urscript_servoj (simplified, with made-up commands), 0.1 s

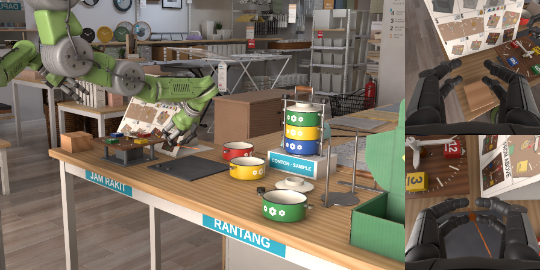R joints 15 11 45 30 71 -104 30, 601 -178 71, 17 59 -79, 96 -27 1, 9, tips 18 -13 130, 18 12 131, -18 14 132, -18 -14 132. L joints 25 -28 73 63 73 -98 61, 568 235 206, 61 -46 -64, -60 -80 0, 40, tips 18 28 146, 18 -28 146, -18 -28 146, -18 28 146. Torso joints 769. Base. Camera -736 -1157 462, 82 53 -22, 54 -84 0
right: servoj([0.2664, 0.1909, 0.7890, 0.5230, 1.2415, -1.8199, 0.5308])
right: rq_move(237)
right: set_thumb([0.018, -0.013, 0.130])
right: set_index([0.018, 0.012, 0.131])
right: set_middle([-0.018, 0.014, 0.132])
right: set_ring([-0.018, -0.014, 0.132])
left: servoj([0.4325, -0.4900, 1.2690, 1.0938, 1.2737, -1.7031, 1.0704])
left: rq_move(174)
left: set_thumb([0.018, 0.028, 0.146])
left: set_index([0.018, -0.028, 0.146])
left: set_middle([-0.018, -0.028, 0.146])
left: set_ring([-0.018, 0.028, 0.146])
set_torso([0.769])
set_base([0.000, 0.000, 0.0000])

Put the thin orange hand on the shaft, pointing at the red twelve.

right: servoj([0.2273, 0.1529, 0.9010, 0.4912, 1.3587, -2.0748, 0.5191])
right: rq_move(238)
right: set_thumb([0.018, -0.012, 0.130])
right: set_index([0.018, 0.013, 0.131])
right: set_middle([-0.018, 0.010, 0.131])
right: set_ring([-0.018, -0.011, 0.131])
left: servoj([0.4320, -0.4882, 1.2680, 1.0924, 1.2728, -1.7021, 1.0702])
left: set_thumb([0.019, 0.028, 0.146])
set_base([0.000, 0.000, -0.0004])
